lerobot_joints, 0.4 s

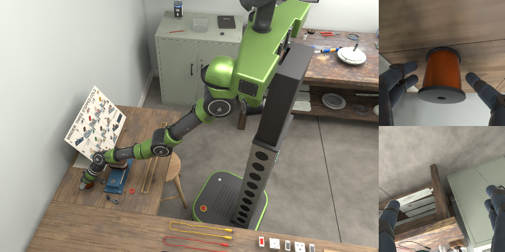R joints 53 -16 110 -38 -94 -52, 216 -530 848, 17 -37 -91, 98 12 13, 126, tips 0 -75 146, 12 74 147, -12 74 147. L joints 26 33 38 -47 -40 -70, 675 540 811, 49 5 -87, -10 100 0, 72, tips 0 45 145, 12 -44 146, -12 -44 146. Torso joints 708. Base. Camera -203 943 2175, 33 -57 -76, -87 -49 -1
{"right_j1.pos": 52.8, "right_j2.pos": -16.2, "right_j3.pos": 109.6, "right_j4.pos": -38.2, "right_j5.pos": -93.8, "right_j6.pos": -52.4, "right_grip.pos": 100, "right_thumb_x.pos": 0.0, "right_thumb_y.pos": -74.9, "right_thumb_z.pos": 145.6, "right_index_x.pos": 11.5, "right_index_y.pos": 73.7, "right_index_z.pos": 146.7, "right_middle_x.pos": -11.5, "right_middle_y.pos": 73.7, "right_middle_z.pos": 146.7, "left_j1.pos": 25.9, "left_j2.pos": 32.7, "left_j3.pos": 38.0, "left_j4.pos": -47.1, "left_j5.pos": -39.9, "left_j6.pos": -70.4, "left_grip.pos": 57, "left_thumb_x.pos": 0.0, "left_thumb_y.pos": 45.3, "left_thumb_z.pos": 145.5, "left_index_x.pos": 11.5, "left_index_y.pos": -44.1, "left_index_z.pos": 146.2, "left_middle_x.pos": -11.5, "left_middle_y.pos": -43.6, "left_middle_z.pos": 146.4, "t1.pos": 707.8, "forward.pos": 0.0, "left.pos": 0.0, "turn_left.pos": 0.0}

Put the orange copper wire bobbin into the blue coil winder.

{"right_j1.pos": 52.8, "right_j2.pos": -16.2, "right_j3.pos": 109.6, "right_j4.pos": -38.2, "right_j5.pos": -93.8, "right_j6.pos": -52.4, "right_grip.pos": 100, "right_thumb_x.pos": 0.0, "right_thumb_y.pos": -74.8, "right_thumb_z.pos": 145.6, "right_index_x.pos": 11.5, "right_index_y.pos": 73.6, "right_index_z.pos": 146.8, "right_middle_x.pos": -11.5, "right_middle_y.pos": 73.6, "right_middle_z.pos": 146.7, "left_j1.pos": 25.9, "left_j2.pos": 32.7, "left_j3.pos": 38.0, "left_j4.pos": -47.1, "left_j5.pos": -39.9, "left_j6.pos": -70.4, "left_grip.pos": 32, "left_thumb_x.pos": 0.0, "left_thumb_y.pos": 27.2, "left_thumb_z.pos": 129.1, "left_index_x.pos": 11.5, "left_index_y.pos": -25.4, "left_index_z.pos": 130.0, "left_middle_x.pos": -11.5, "left_middle_y.pos": -25.3, "left_middle_z.pos": 130.2, "t1.pos": 707.8, "forward.pos": 0.0, "left.pos": 0.0, "turn_left.pos": 0.0}
